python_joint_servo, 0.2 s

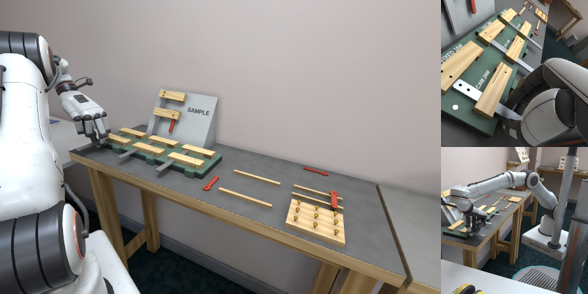R joints -75 43 60 -75 140 92, 295 534 36, 1 -2 -100, 33 -95 2, 13, tips 21 49 176, 33 83 178, 9 84 178, -14 61 79, -31 60 72. Torso joints 388. Base. Camera 95 -330 392, 65 63 -42, 72 -69 6
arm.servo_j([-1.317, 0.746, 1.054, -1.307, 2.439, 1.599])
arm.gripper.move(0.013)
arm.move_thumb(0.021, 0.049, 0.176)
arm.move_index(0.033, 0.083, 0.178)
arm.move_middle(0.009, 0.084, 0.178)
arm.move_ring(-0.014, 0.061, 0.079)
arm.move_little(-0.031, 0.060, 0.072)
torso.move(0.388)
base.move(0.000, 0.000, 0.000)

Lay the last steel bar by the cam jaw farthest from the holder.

arm.servo_j([-1.316, 0.750, 1.051, -1.305, 2.431, 1.605])
arm.gripper.move(0.000)
arm.move_thumb(0.026, 0.085, 0.161)
arm.move_index(0.030, 0.063, 0.170)
arm.move_middle(0.008, 0.066, 0.169)
